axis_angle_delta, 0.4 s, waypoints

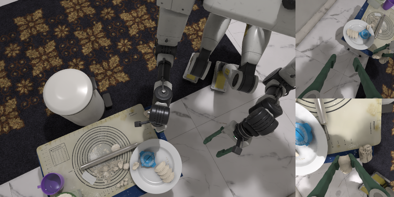R 543 -216 301, 0 0 -100, -73 -68 0, 26. L 572 49 440, 41 -29 -87, -44 -89 9, 60. Camera 730 -208 1330, -29 -9 -95, -34 94 1

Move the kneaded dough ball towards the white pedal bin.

right position: 0.0 0.0 -0.8; gripper: 2.5
left position: 0.0 0.0 0.0
